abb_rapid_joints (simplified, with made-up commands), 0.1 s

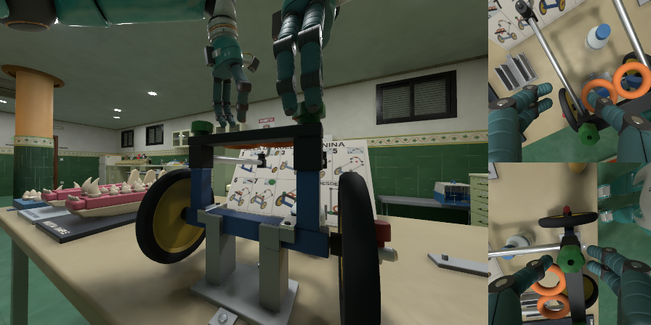R joints 145 39 -101 87 -43 81 80, 401 29 1156, -2 2 -100, -98 20 3, 46, tips 0 -32 145, 12 31 147, -12 31 147. L joints 121 65 -75 89 -71 97 -76, 506 173 1187, 17 -7 -98, -63 -77 -5, 46, tips 0 32 146, 12 -31 147, -12 -31 146. Torso joints 466. Base. Head 21 -1. Camera 191 31 1088, 94 35 1, 35 -94 0
T_ROB_R: MoveAbsJ [144.5,38.6,-100.8,87.5,-43.3,81.5,79.9], v10, fine, tool0;
T_ROB_R: g_MoveTo 45.6;
T_ROB_R: Set_thumb [0.0,-31.5,145.0];
T_ROB_R: Set_index [11.5,31.1,146.8];
T_ROB_R: Set_middle [-11.5,31.4,146.6];
T_ROB_L: MoveAbsJ [120.9,64.9,-74.8,88.9,-70.6,96.5,-76.1], v10, fine, tool0;
T_ROB_L: g_MoveTo 46.3;
T_ROB_L: Set_thumb [0.0,32.3,145.7];
T_ROB_L: Set_index [11.5,-31.0,146.7];
T_ROB_L: Set_middle [-11.5,-31.0,146.2];
Set_torso [465.7];
Set_base [0.0,0.0,0.0];
Set_head [20.6,-0.6];

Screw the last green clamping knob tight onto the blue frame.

T_ROB_R: MoveAbsJ [140.3,38.4,-94.7,86.7,-47.4,85.3,52.9], v300, fine, tool0;
T_ROB_R: g_MoveTo 46.0;
T_ROB_R: Set_thumb [0.0,-31.8,145.1];
T_ROB_R: Set_index [11.5,31.5,146.9];
T_ROB_R: Set_middle [-11.5,31.5,146.5];
T_ROB_L: MoveAbsJ [120.9,64.8,-74.9,88.9,-70.6,96.5,-76.2], v10, fine, tool0;
T_ROB_L: g_MoveTo 46.7;
T_ROB_L: Set_thumb [0.0,32.8,146.0];
T_ROB_L: Set_index [11.5,-30.7,146.8];
T_ROB_L: Set_middle [-11.5,-31.2,146.2];
Set_base [0.1,-0.1,0.0];
